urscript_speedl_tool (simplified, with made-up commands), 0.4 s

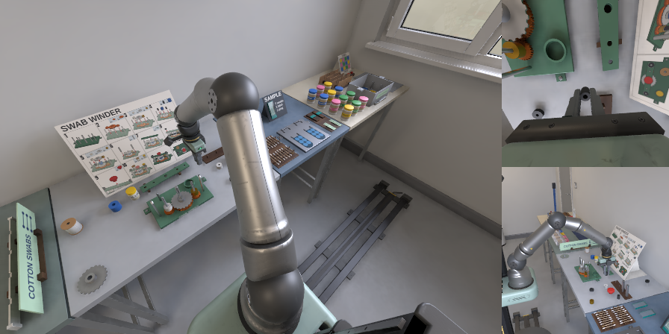R -226 610 608, 0 100 1, -63 0 77, 17. Base. Camera 675, 0 73 68, 100 0 0

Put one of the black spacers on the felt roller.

speedl(in_tool([0.193, -0.115, -0.091, 0.00, 0.00, 0.00]), a=5)
rq_move(233)
set_base([0.000, 0.000, 0.000])
